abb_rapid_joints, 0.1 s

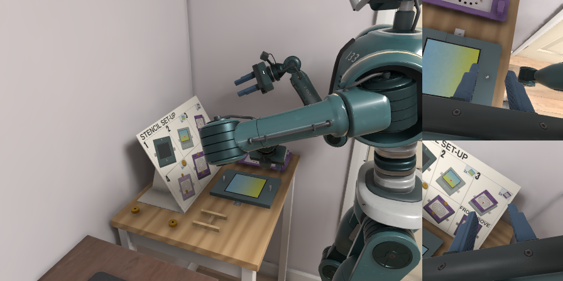R joints 12 9 13 131 -148 81 131, 503 -248 321, 87 27 -41, 47 -71 52, 46. L joints 77 25 -112 114 -118 36 8, 322 -59 117, 0 -58 -82, -100 1 0, 40. Torso joints 493. Base. Camera 115 861 674, 38 -81 -44, -91 -40 -4
T_ROB_R: MoveAbsJ [12.2,8.8,12.8,131.1,-148.2,81.5,131.2], vmax, fine, tool0;
T_ROB_R: g_MoveTo 45.6;
T_ROB_L: MoveAbsJ [76.8,24.6,-112.1,113.5,-118.3,35.5,8.2], vmax, fine, tool0;
T_ROB_L: g_MoveTo 40.1;
Set_torso [493.3];
Set_base [0.0,0.0,0.0];

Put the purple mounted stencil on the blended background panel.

T_ROB_R: MoveAbsJ [12.0,8.8,12.8,131.0,-148.2,81.2,131.0], vmax, fine, tool0;
T_ROB_L: MoveAbsJ [74.8,14.7,-110.5,106.3,-119.4,37.0,12.1], vmax, fine, tool0;
T_ROB_L: g_MoveTo 41.3;
Set_torso [494.4];
Set_base [-0.1,0.2,0.0];
